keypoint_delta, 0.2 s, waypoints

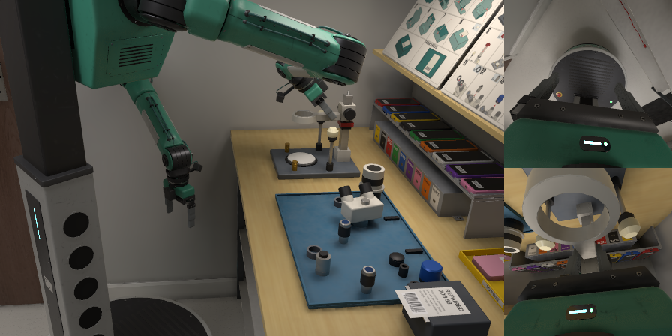R 255 516 1490, 64 77 6, -11 1 99, 30. L -221 842 1399, 0 100 0, 68 0 -73, 110. Base. Camera 1494, 1 43 90, 100 -2 0

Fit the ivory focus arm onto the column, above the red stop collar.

R499503500498501530504500471 L500500500500500500500500500 B500500500
